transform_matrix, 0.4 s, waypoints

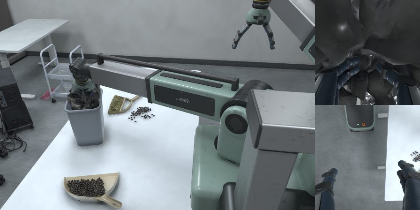R 536 95 457, 0 0 -100, 0 100 0, 126, tips 0 -75 146, 12 74 147, -12 74 147. L 458 821 201, 48 22 -85, -30 95 8, 35, tips 0 27 146, 12 -25 147, -12 -25 147. Camera -549 305 832, 83 14 -53, 16 -99 -1
right matrix: -1.000 0.000 0.000 0.536 0.000 1.000 -0.002 0.095 0.000 -0.002 -1.000 0.457; gripper: 0.126; thumb: 0.000 -0.075 0.146; index: 0.012 0.074 0.147; middle: -0.012 0.074 0.147
left matrix: -0.823 -0.302 0.482 0.458 -0.218 0.950 0.223 0.821 -0.525 0.078 -0.848 0.201; gripper: 0.035; thumb: 0.000 0.027 0.146; index: 0.012 -0.025 0.147; middle: -0.012 -0.025 0.147

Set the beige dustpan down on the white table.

right matrix: -1.000 0.000 0.000 0.536 0.000 1.000 -0.001 0.095 0.000 -0.001 -1.000 0.457
left matrix: -0.823 -0.301 0.482 0.443 -0.218 0.950 0.222 0.811 -0.525 0.077 -0.848 0.286
